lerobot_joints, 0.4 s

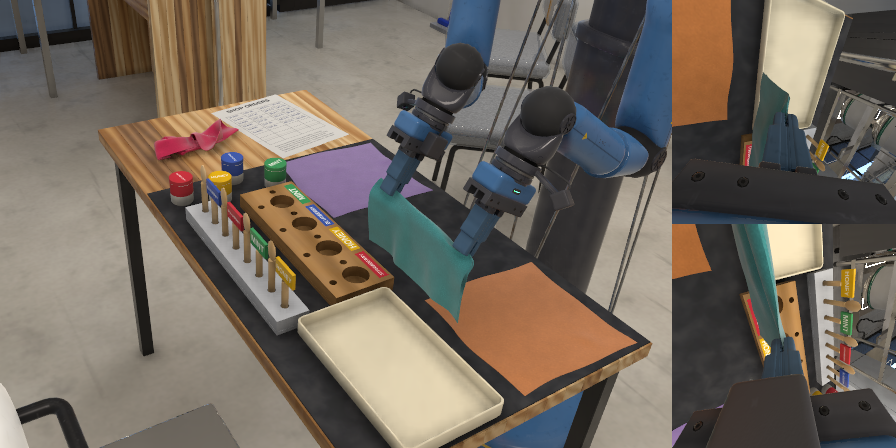R joints -44 8 112 -20 -98 -53, 464 49 186, 49 0 -87, 87 0 49, 2. L joints 5 -8 130 3 -93 -95, 464 239 187, 49 -1 -87, 87 0 49, 2. Torso joints 666. Base. Camera 1116 845 790, -47 -69 -56, -84 53 6
{"right_j1.pos": -44.2, "right_j2.pos": 8.2, "right_j3.pos": 111.9, "right_j4.pos": -20.4, "right_j5.pos": -97.7, "right_j6.pos": -52.7, "right_grip.pos": 2, "left_j1.pos": 5.4, "left_j2.pos": -7.9, "left_j3.pos": 130.2, "left_j4.pos": 3.3, "left_j5.pos": -92.8, "left_j6.pos": -94.8, "left_grip.pos": 2, "t1.pos": 666.3, "forward.pos": 0.0, "left.pos": 0.0, "turn_left.pos": 0.0}

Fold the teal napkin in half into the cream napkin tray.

{"right_j1.pos": -44.4, "right_j2.pos": 17.4, "right_j3.pos": 98.9, "right_j4.pos": -20.6, "right_j5.pos": -93.8, "right_j6.pos": -51.1, "right_grip.pos": 4, "left_j1.pos": 12.9, "left_j2.pos": -0.2, "left_j3.pos": 122.0, "left_j4.pos": 6.8, "left_j5.pos": -92.3, "left_j6.pos": -101.1, "left_grip.pos": 5, "t1.pos": 666.4, "forward.pos": 0.1, "left.pos": 0.0, "turn_left.pos": 0.0}
